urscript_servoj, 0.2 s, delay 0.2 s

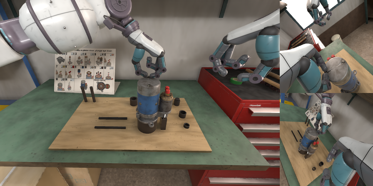R joints 2 109 61 127 106 -66 24, 569 -240 298, 0 0 -100, 85 53 0, 12, tips 24 36 134, 26 81 136, 9 54 93. L joints 134 33 -80 94 119 -74 -33, 701 -23 239, 0 2 -100, 9 100 2, 0, tips 24 -43 133, 27 -70 136, 9 -56 78. Torso joints 324. Base. Camera 257 3 437, 86 2 -52, 2 -100 0
servoj([0.0346, 1.9092, 1.0696, 2.2143, 1.8445, -1.1587, 0.4164]) # right
rq_move(230) # right
set_thumb([0.024, 0.036, 0.134]) # right
set_index([0.026, 0.081, 0.136]) # right
set_middle([0.009, 0.054, 0.093]) # right
servoj([2.3377, 0.5822, -1.3987, 1.6325, 2.0780, -1.2967, -0.5786]) # left
rq_move(255) # left
set_thumb([0.024, -0.043, 0.133]) # left
set_index([0.027, -0.070, 0.136]) # left
set_middle([0.009, -0.056, 0.078]) # left
set_torso([0.324])
set_base([0.000, 0.000, 0.0000])

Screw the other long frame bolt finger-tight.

servoj([0.0351, 1.9092, 1.0696, 2.2143, 1.8439, -1.1598, 0.4161]) # right
rq_move(229) # right
set_thumb([0.024, 0.035, 0.133]) # right
servoj([2.5000, 0.6694, -1.5708, 1.8577, 1.7229, -1.0734, 0.2573]) # left
rq_move(244) # left
set_thumb([0.024, -0.040, 0.133]) # left
set_index([0.026, -0.075, 0.136]) # left
set_middle([0.009, -0.054, 0.086]) # left
set_base([0.000, 0.000, 0.0001])
